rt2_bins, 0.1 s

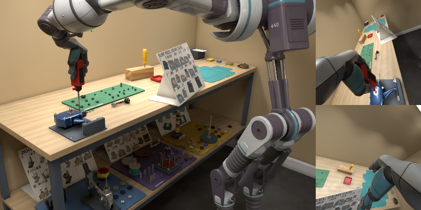R 597 67 568, 0 0 -100, 100 0 0, 119, tips 21 -14 152, 30 130 154, 6 130 155. L 280 756 241, -1 0 -100, -78 63 1, 36, tips 12 -29 152, 30 -83 154, 7 -88 154. Base. Camera -923 989 584, 83 -42 -37, -44 -90 3

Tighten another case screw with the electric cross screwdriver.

0 128 128 128 128 128 128 0 128 128 128 128 128 128 128 128 128 129 132 134 128 128 120 211 129 127 129 128 128 128 128 128 128 128 128 128
